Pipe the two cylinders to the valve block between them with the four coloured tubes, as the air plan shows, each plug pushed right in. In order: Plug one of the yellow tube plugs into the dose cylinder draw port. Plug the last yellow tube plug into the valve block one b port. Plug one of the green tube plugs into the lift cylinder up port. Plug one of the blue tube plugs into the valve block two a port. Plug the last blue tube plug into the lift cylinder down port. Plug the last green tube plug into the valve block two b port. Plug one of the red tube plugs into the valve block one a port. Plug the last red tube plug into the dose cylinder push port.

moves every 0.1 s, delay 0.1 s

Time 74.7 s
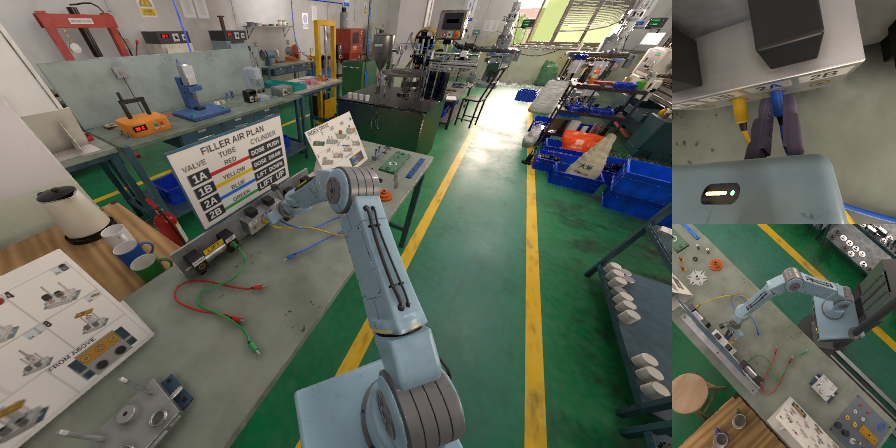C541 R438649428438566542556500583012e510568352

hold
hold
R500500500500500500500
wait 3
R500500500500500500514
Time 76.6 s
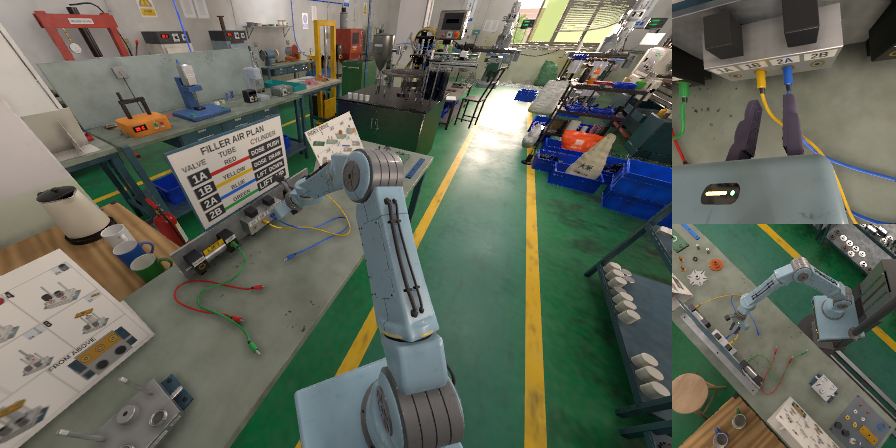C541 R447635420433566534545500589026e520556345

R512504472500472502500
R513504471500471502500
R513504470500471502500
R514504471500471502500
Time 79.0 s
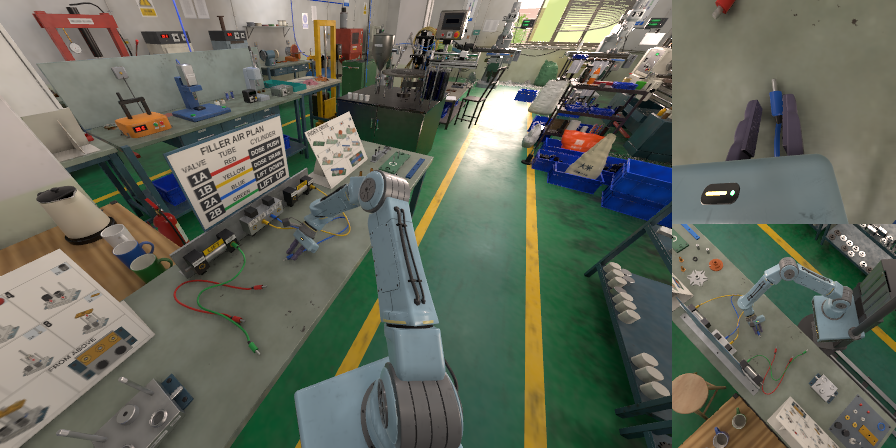C541 R458659385438561450438500578026e530577360

hold
R500501500
R500501500500500500474
hold
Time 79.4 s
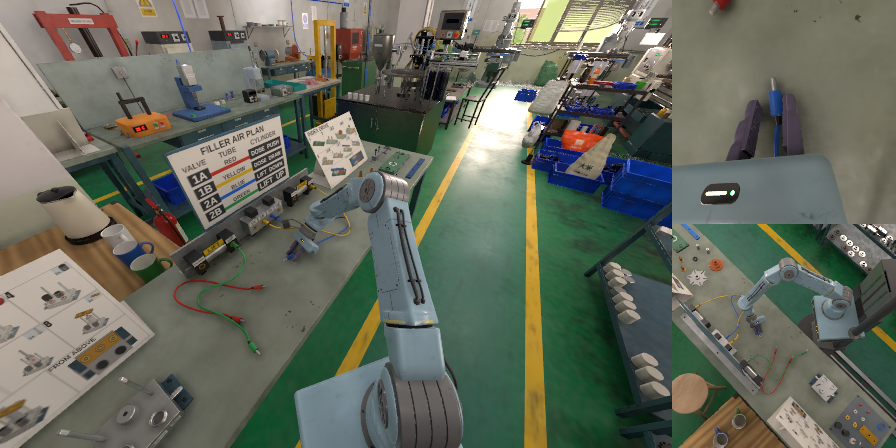C541 R458661384438561450438500578026e530577361

hold
hold
hold
hold
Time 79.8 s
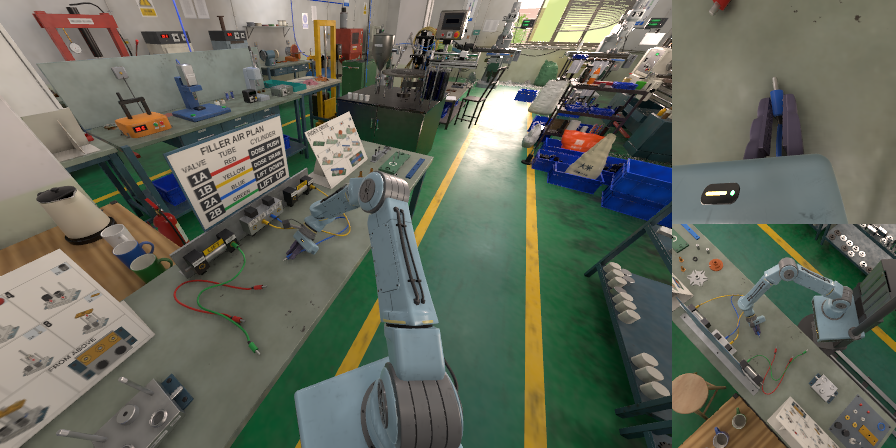C541 R458661384438560450438500578012e530577361

hold
hold
R500493500
R500483500
R499469499
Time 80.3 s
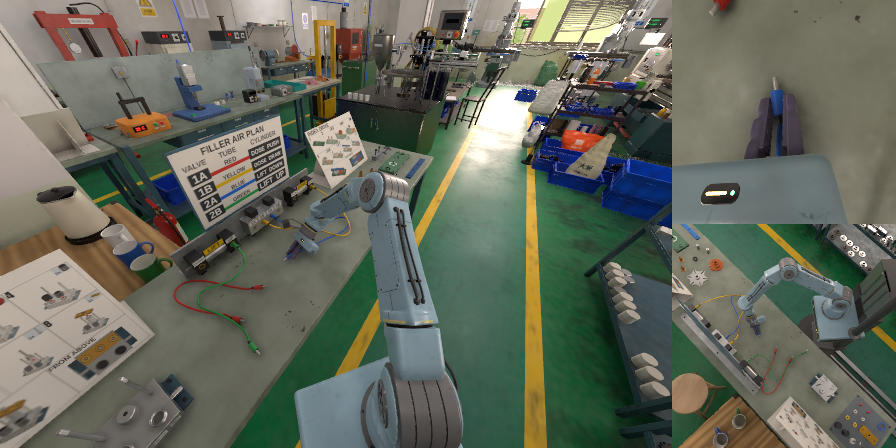C541 R458660384438560450438500578012e530577360

R497460498500502499500e504475486
R489456494501508497500
R479459488503514496500
R468471482504520494500
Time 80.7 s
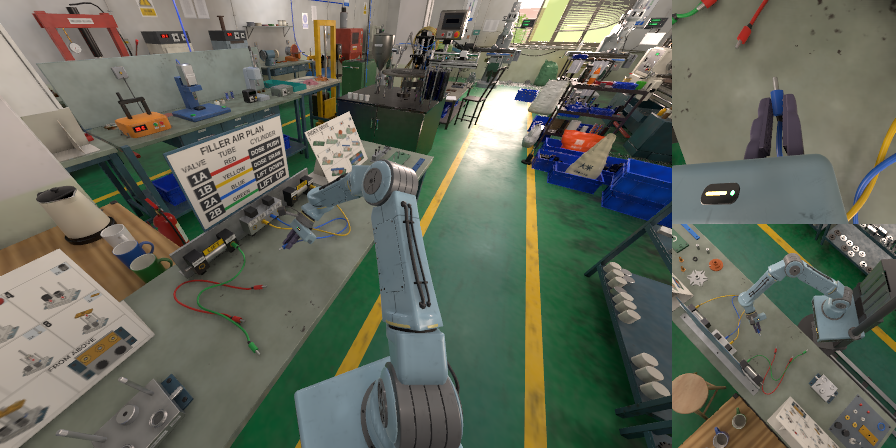C541 R455644383436562454442501582012e530565354

R463485480504525493500
R462496479503526494500
R461501478502527495500
R463504479501527497500
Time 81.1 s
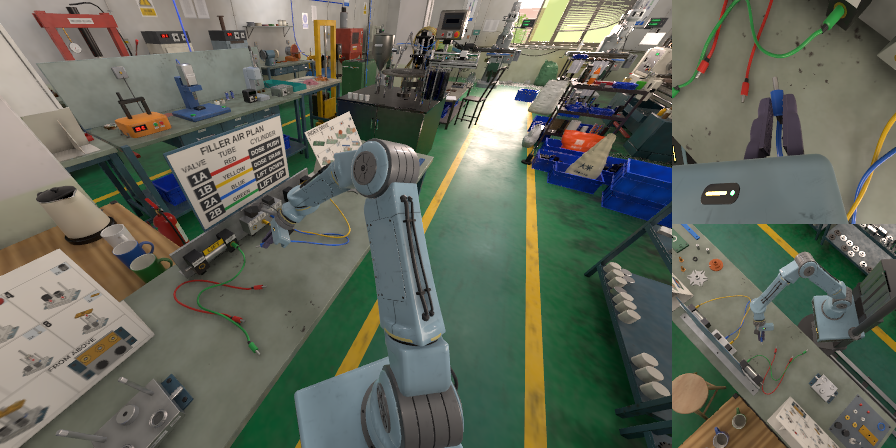C541 R440635375431570481473500596012e522549339

R465503480500525500500
R470503483500521502500
R475504486501518502500
R480503489501514502500e515522528
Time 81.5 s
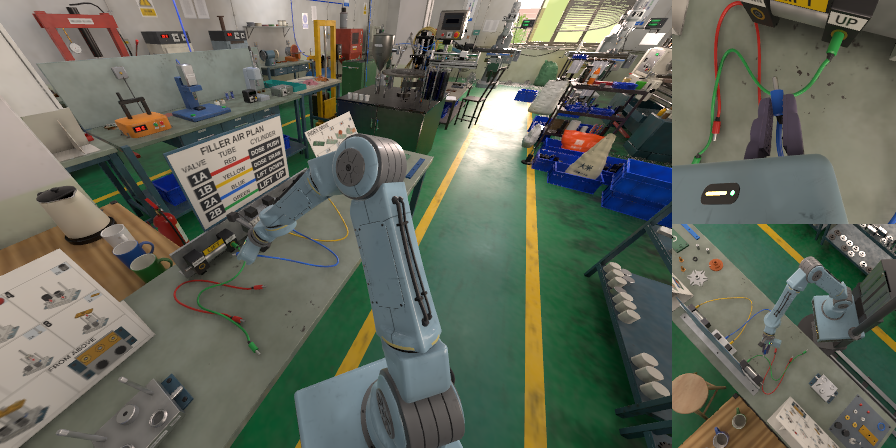C541 R425636366430571507510500599012e515546334

R483501490501512502500e516529533
R482501490501513504500e509532531
R479502488502515505500e496531525
R474504488503516506500
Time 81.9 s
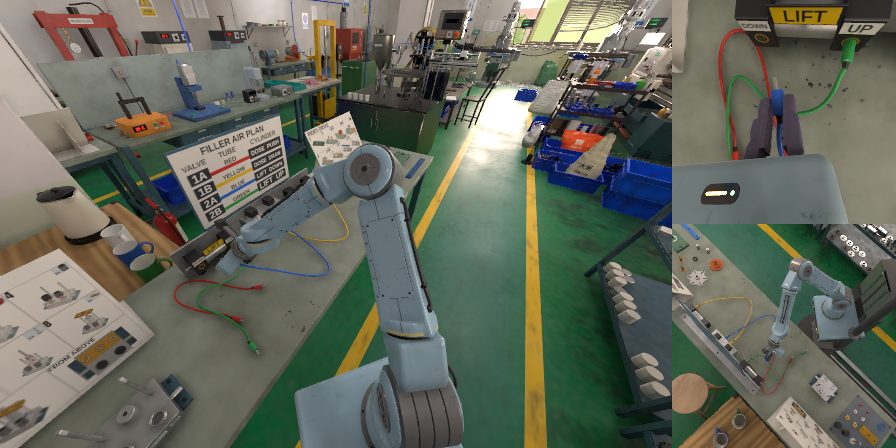C541 R416638361431568523531500595012e520557346

R472509488503517506500
R476517494502513505500
R481523499502508503500
R488522503
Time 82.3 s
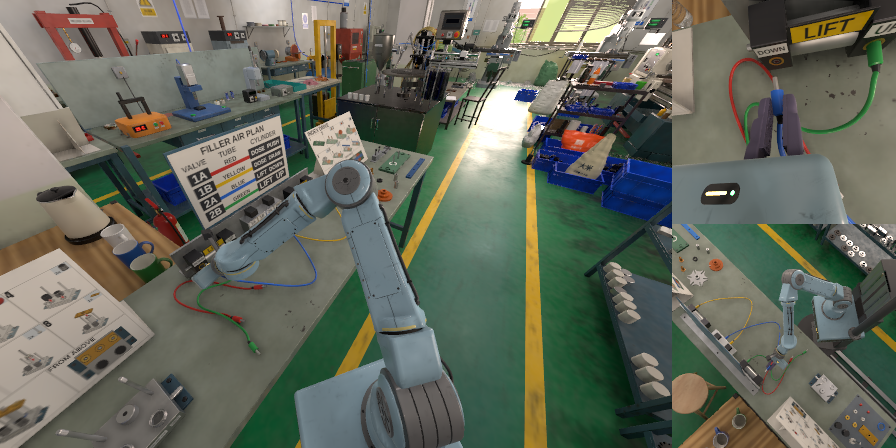C541 R406641357433562541552500586012e509567351

R493515503
R497508502
R499505500
hold
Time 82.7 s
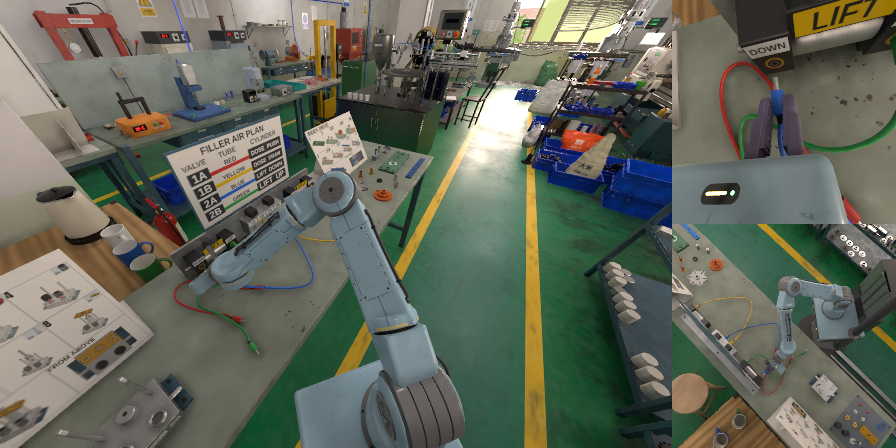C541 R402649358433560543554499584012e503574352

hold
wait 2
R498499501500500501500
R497499503501501501500
R496499504501501501500
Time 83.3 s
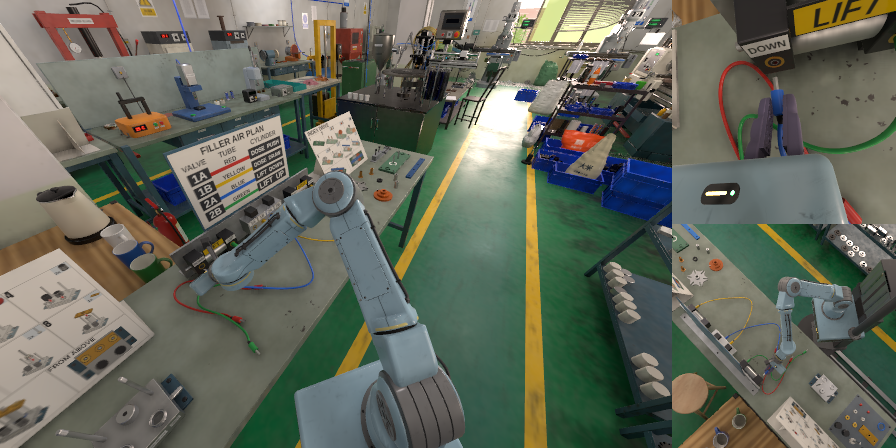C541 R402649358433560543554499584012e503574353

R495499504501501501500
R495500504
R496500503e499506503
R496500503500500501500e499505503
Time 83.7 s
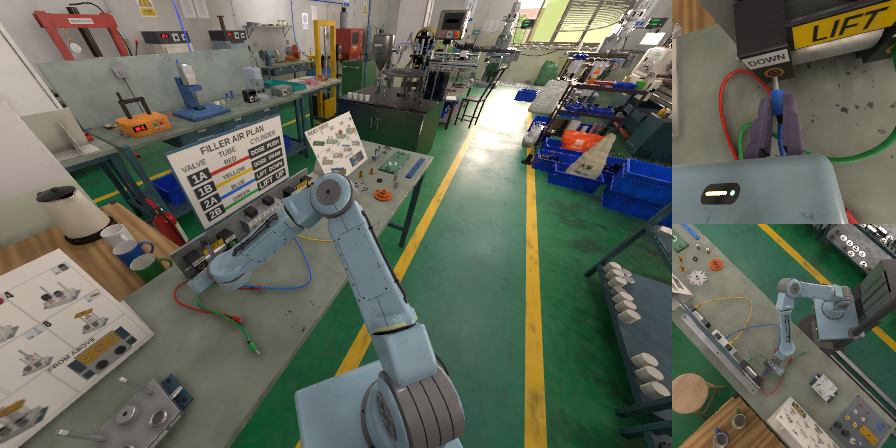C541 R400649360433559545555499583012e501575353

R495500504e498503501
R494500503e497502500
R494499504e496502499
R494499504e497501499
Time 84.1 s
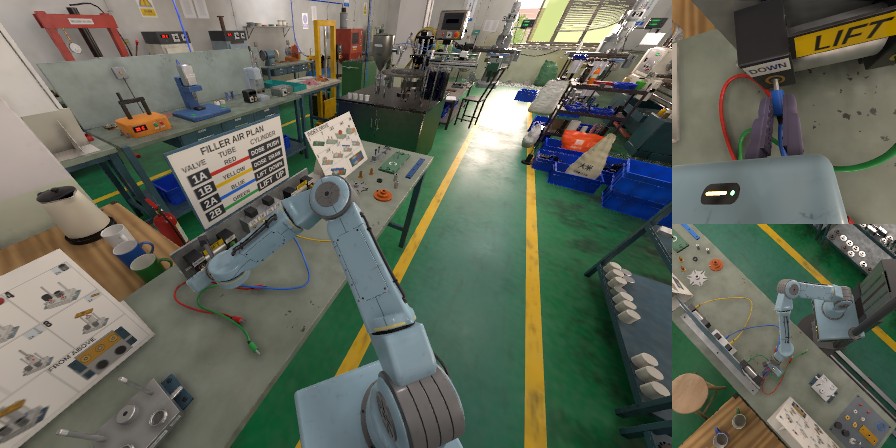C541 R398649361432558545555500583012e501577353

R492499505e496503500
R491499506e495504500
R489499507e495504500
R499501501500500500500
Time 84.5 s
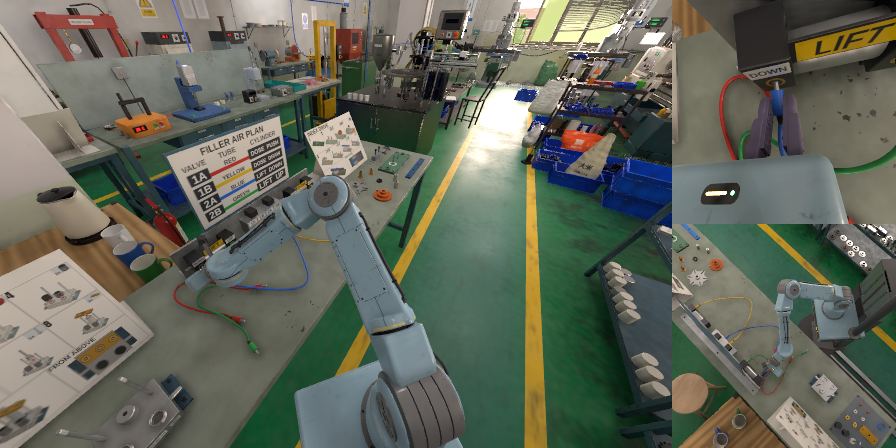C541 R397649361433560544555500584012e499577353

R499500501501500501500
hold
hold
hold
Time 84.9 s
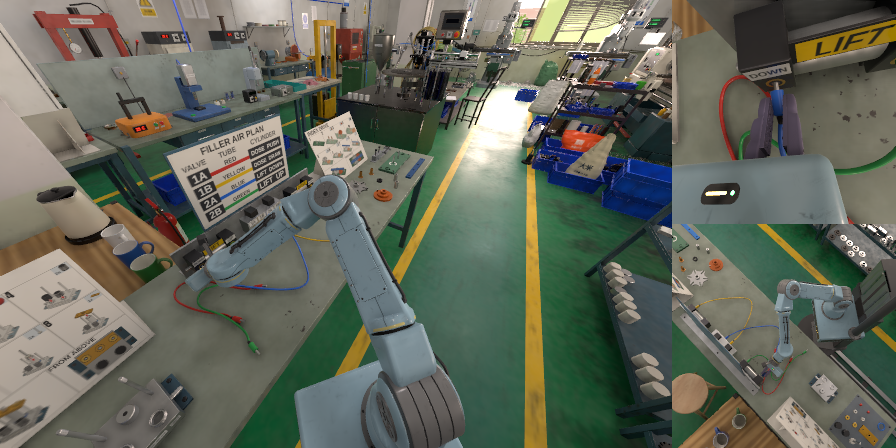C541 R397649361433559544555499584012e500576353

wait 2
R500499500
R502498499500500500500
hold
R499498500500500500500
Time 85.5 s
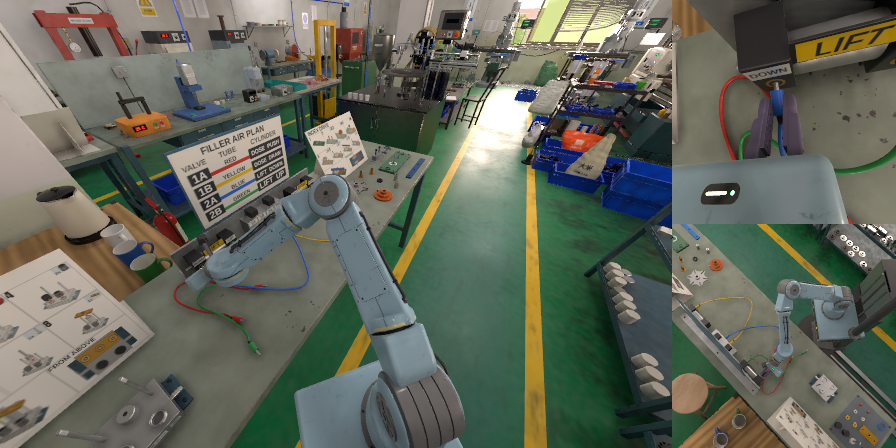C541 R398649361433560544555499584012e501576352

R497498501
R495498503
R493498504
R491498506
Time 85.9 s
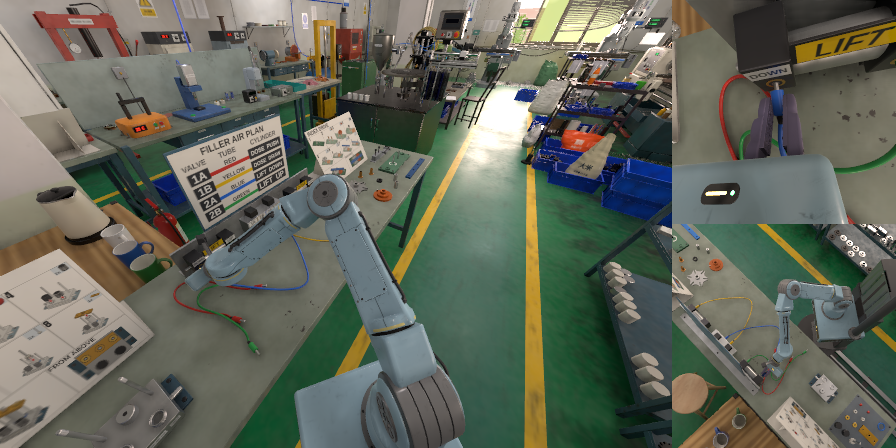C541 R397649361434561544555499584012e499575352

R489498507
R488498508
R500501500500500500500
R505502496500500500500
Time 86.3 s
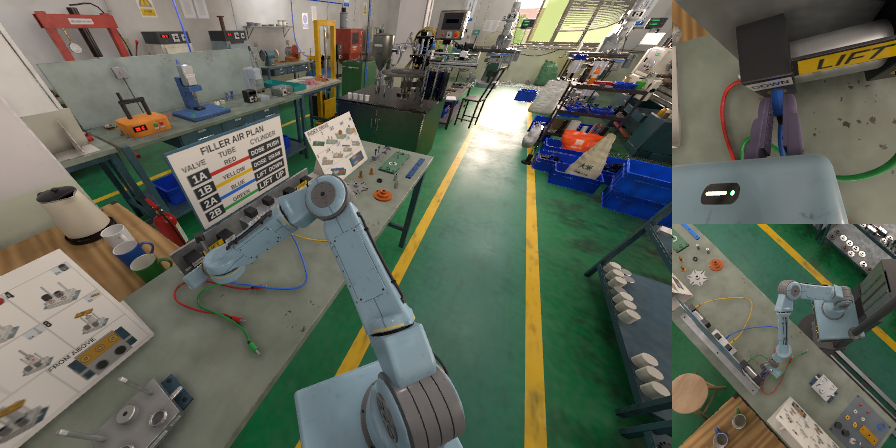C541 R395648362434561544555499584012e499576352

R504502497
hold
hold
hold
R502500498500500500500
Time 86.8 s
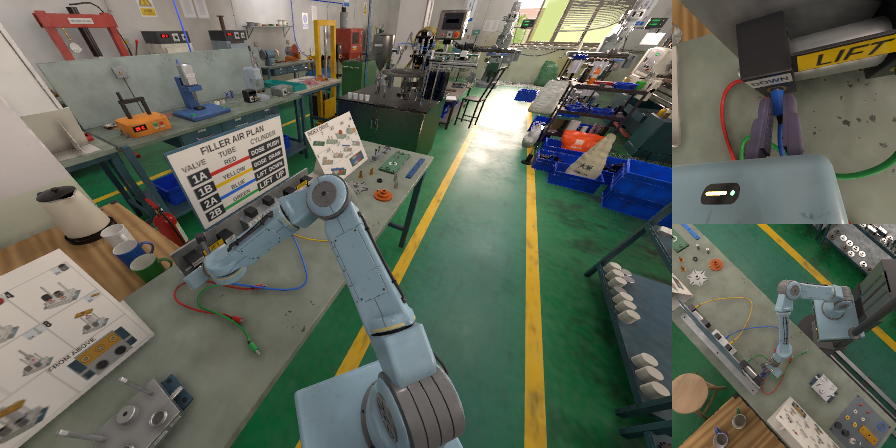C541 R396648362433560544555499584012e499575352

R500500499
R498500501
R496500502
R494500504
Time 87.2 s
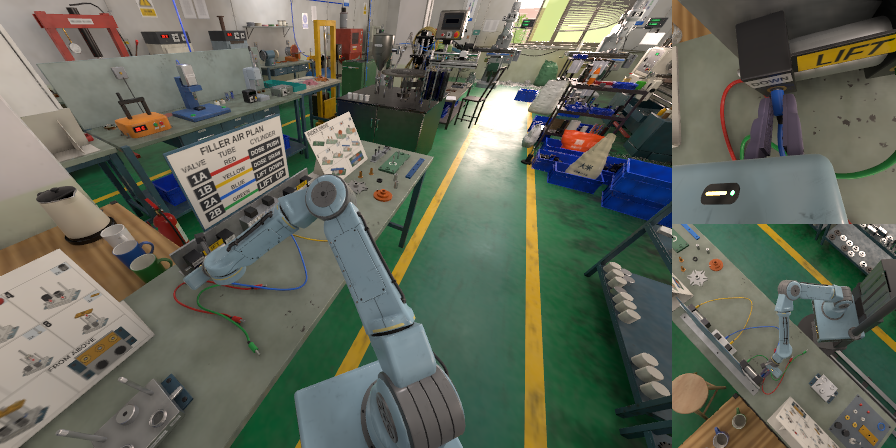C541 R396648362434560544555499584012e499575352

R492500505
R493500504
R493500504
hold
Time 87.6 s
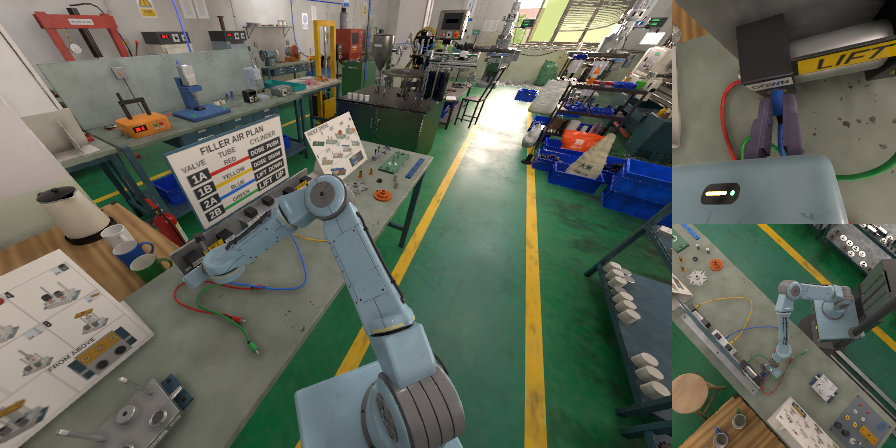C541 R395648363434561544555499584012e498575352

hold
R497500502
R501500499
hold
R501500498
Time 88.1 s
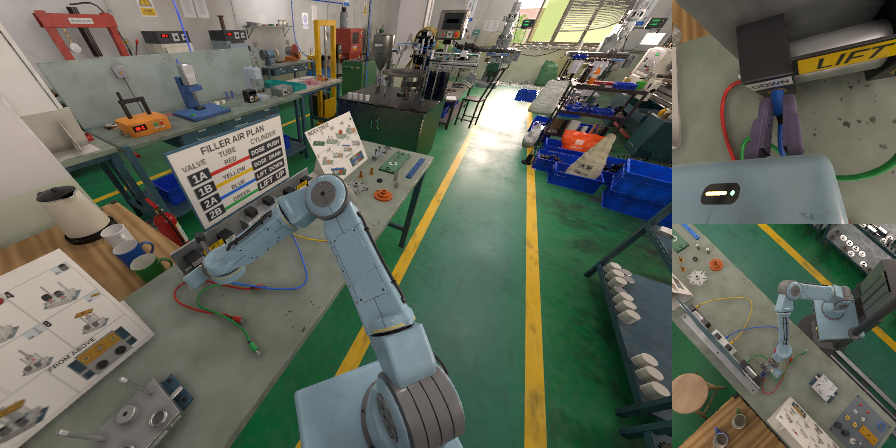C541 R396648362434560544555499584012e499575351

hold
hold
R500500500
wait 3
R500500500500500500514
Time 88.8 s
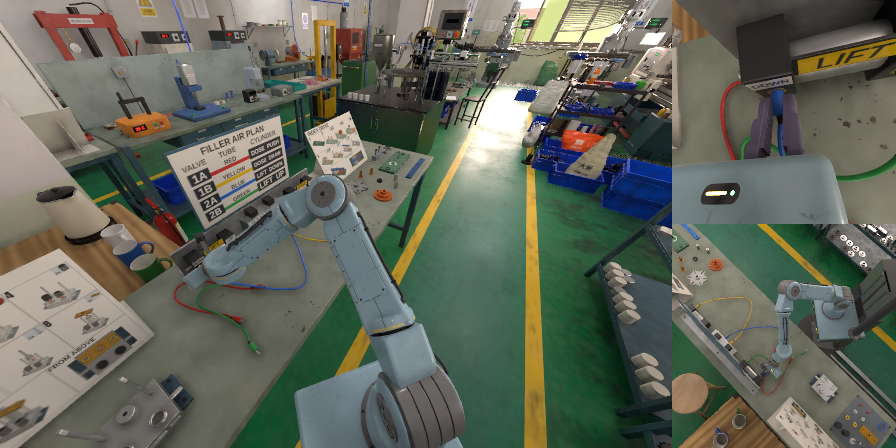C541 R395648362433560544555499584012e499575352

hold
hold
hold
R502497499
